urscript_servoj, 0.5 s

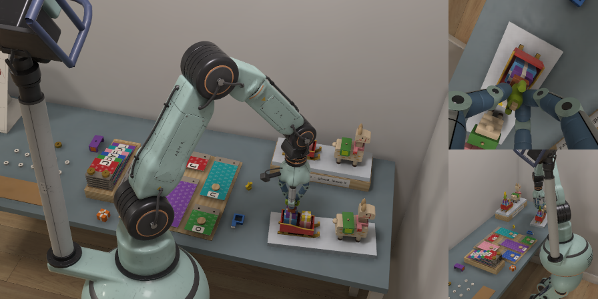R joints 49 21 117 4 37 -55, 252 -332 148, -6 -3 -100, 100 6 -6, 8, tips 0 -23 147, 5 3 146, -7 3 147. Torso joints 272. Base. Camera -800 -402 1354, 69 18 -70, 25 -97 -1
servoj([0.8563, 0.3708, 2.0428, 0.0724, 0.6509, -0.9661])
rq_move(240)
set_thumb([0.000, -0.023, 0.147])
set_index([0.005, 0.003, 0.146])
set_middle([-0.007, 0.003, 0.147])
set_torso([0.272])
set_base([0.000, 0.000, 0.0000])

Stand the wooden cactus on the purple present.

servoj([0.8578, 0.3783, 2.0449, 0.0830, 0.6401, -0.9766])
rq_move(250)
set_thumb([0.000, -0.019, 0.143])
set_index([0.000, 0.000, 0.141])
set_middle([0.000, -0.002, 0.140])
